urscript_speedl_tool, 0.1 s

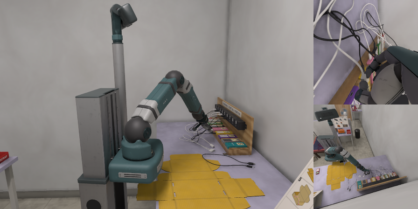R 369 499 1426, 66 75 5, -7 0 100, 2, tips 18 34 106, 19 58 108, 6 44 67. Base. Camera 580, -1 20 98, 100 3 0

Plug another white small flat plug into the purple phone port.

speedl(in_tool([0.000, 0.000, 0.000, 0.00, 0.00, 0.00]), a=5)
rq_move(255)
set_thumb([0.000, 0.000, 0.000])
set_index([0.000, 0.000, 0.000])
set_middle([0.000, 0.000, -0.019])
set_base([0.000, 0.000, 0.00])
